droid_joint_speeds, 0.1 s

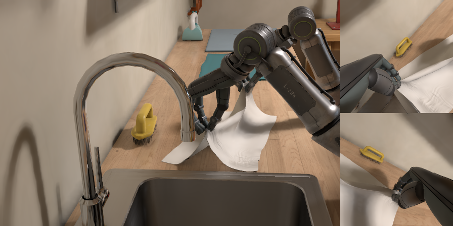R joints 26 15 127 -2 -108 22, 630 -313 111, 17 -5 -98, 94 -28 18, 0, tips 19 51 146, 25 68 149, 5 66 148, -15 62 145, -33 65 130. L joints 45 -11 94 1 -97 -3, 721 0 113, 2 -4 -100, -92 38 -4, 0, tips 19 -52 146, 25 -67 148, 5 -69 148, -15 -65 145, -33 -67 130. Torso joints 789. Camera 653 1013 527, 15 -92 -35, -99 -14 -4

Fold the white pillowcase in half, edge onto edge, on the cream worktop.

[0.01, -0.09, 0.38, -0.21, 0.03, -0.17, 1.00, 0.000, 0.000, 0.000, 0.000, 0.000, 0.000, 0.000, 0.000, 0.000, 0.000, 0.000, 0.000, 0.000, 0.000, 0.000, 0.07, 0.06, 0.34, 0.04, -0.28, 0.23, 1.00, 0.000, 0.000, 0.000, 0.000, 0.000, 0.000, 0.000, 0.000, 0.000, 0.000, 0.000, 0.000, 0.000, 0.000, 0.000, 0.000]
